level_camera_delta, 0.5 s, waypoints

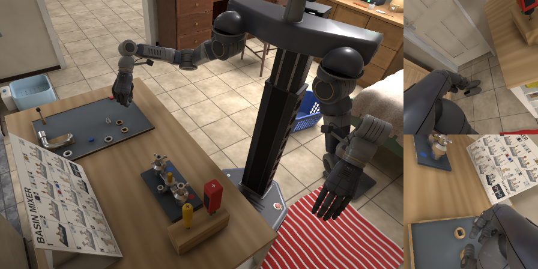R -290 742 942, 0 100 -4, -13 -4 -99, 2, tips 17 33 106, 19 58 107, 6 43 74, -10 40 66, -21 39 60. L 392 677 442, 0 100 0, 62 0 78, 96, tips 15 12 123, 21 -106 124, 4 -106 125, -13 -107 122, -28 -104 102. Base. Camera 1693, 3 70 72, 100 -4 0

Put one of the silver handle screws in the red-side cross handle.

R444522601503500500501t500500500i500502500m500500501r500500500l500500500 L500500500 B500500500
